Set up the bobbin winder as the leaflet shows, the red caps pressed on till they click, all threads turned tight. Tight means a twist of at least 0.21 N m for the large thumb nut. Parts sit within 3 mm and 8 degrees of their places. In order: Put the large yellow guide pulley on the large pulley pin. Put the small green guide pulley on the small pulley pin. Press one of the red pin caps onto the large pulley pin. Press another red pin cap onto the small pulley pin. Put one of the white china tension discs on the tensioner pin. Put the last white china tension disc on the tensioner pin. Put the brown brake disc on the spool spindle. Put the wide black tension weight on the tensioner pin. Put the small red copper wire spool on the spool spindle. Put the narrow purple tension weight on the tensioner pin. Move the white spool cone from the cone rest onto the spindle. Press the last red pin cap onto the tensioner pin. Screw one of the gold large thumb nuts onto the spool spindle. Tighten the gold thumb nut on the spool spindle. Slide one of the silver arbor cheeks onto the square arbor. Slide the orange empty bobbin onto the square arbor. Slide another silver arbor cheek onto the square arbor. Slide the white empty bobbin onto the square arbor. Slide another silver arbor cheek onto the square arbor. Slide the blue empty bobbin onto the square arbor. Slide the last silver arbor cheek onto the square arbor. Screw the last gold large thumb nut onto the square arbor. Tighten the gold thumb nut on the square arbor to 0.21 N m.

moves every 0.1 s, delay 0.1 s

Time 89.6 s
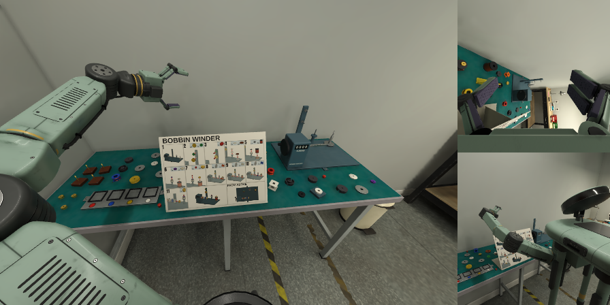C535 R451541403566528570538408502120e422547274

R488531482488503517500e499501499
R487531482488503517500e499502500
R488530482489503516500e499503501
R487531481489503516500e498505501
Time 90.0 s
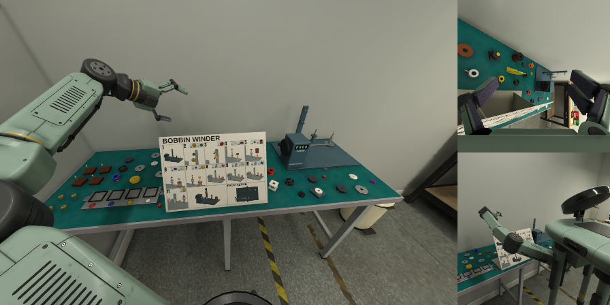C535 R445556395557557560561422515120e421548272

R486529480488503516500e499504502
R485527479488503516500e500501502
R484524477487503516500e501499500
R482521474487503516500e500498499
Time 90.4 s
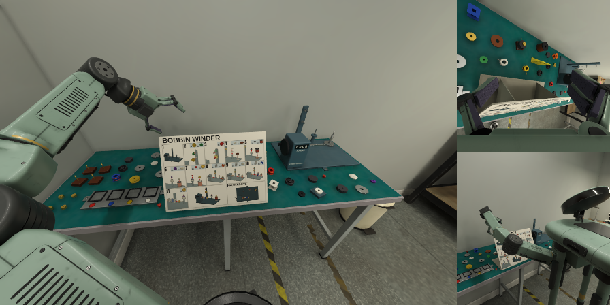C535 R440565387546575548576439523120e421549272

R480518471486503515500e501497498
R478515468486502514500e500498497
R476511466486502514500
R475508464486502514500e502490492
